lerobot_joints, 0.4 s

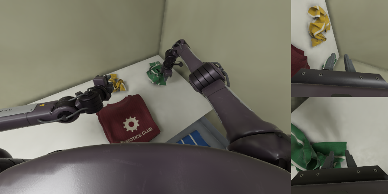R joints 76 1 -50 9 -73 -41 -12, 674 -153 867, 8 0 -100, -99 -11 -8, 34. L joints 88 77 -119 143 12 -65 -5, 489 200 1045, 91 0 -42, 42 0 91, 28. Torso joints 749. Base. Head 0 57. Camera 126 2 1446, 54 0 -84, 0 -100 0
{"right_j1.pos": 75.6, "right_j2.pos": 1.3, "right_j3.pos": -49.6, "right_j4.pos": 9.3, "right_j5.pos": -72.8, "right_j6.pos": -40.6, "right_j7.pos": -11.7, "right_grip.pos": 30, "left_j1.pos": 88.4, "left_j2.pos": 76.7, "left_j3.pos": -118.9, "left_j4.pos": 142.9, "left_j5.pos": 12.0, "left_j6.pos": -64.6, "left_j7.pos": -4.6, "left_grip.pos": 25, "t1.pos": 749.1, "forward.pos": 0.0, "left.pos": 0.0, "turn_left.pos": 0.0, "pan.pos": 0.1, "tilt.pos": 57.3}

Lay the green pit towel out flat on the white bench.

{"right_j1.pos": 70.7, "right_j2.pos": -0.5, "right_j3.pos": -18.6, "right_j4.pos": 4.7, "right_j5.pos": -49.1, "right_j6.pos": -66.6, "right_j7.pos": -41.4, "right_grip.pos": 30, "left_j1.pos": 88.4, "left_j2.pos": 76.9, "left_j3.pos": -118.4, "left_j4.pos": 143.0, "left_j5.pos": 10.8, "left_j6.pos": -64.6, "left_j7.pos": -3.8, "left_grip.pos": 25, "t1.pos": 747.9, "forward.pos": -0.1, "left.pos": 0.0, "turn_left.pos": 0.0, "pan.pos": 0.1, "tilt.pos": 57.3}
